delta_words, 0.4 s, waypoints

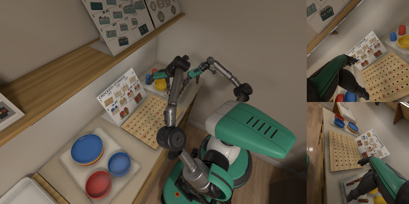R 326 765 866, -6 100 0, -96 -6 -28, 96, tips 15 -12 123, 24 105 124, 6 106 125, -10 40 66, -22 39 60. L 60 569 625, 0 100 0, 83 0 -55, 96, tips 15 12 123, 21 -106 124, 4 -106 125, -13 -107 122, -28 -104 102. Base. Camera 1895, 3 75 66, 100 -4 0

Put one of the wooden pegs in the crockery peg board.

R right 10 down 25 away 13 tipnear 2 ccw 1 tipleft 5t500500500i499500500m500500500r500500500l500500500 L left 1 B500500500
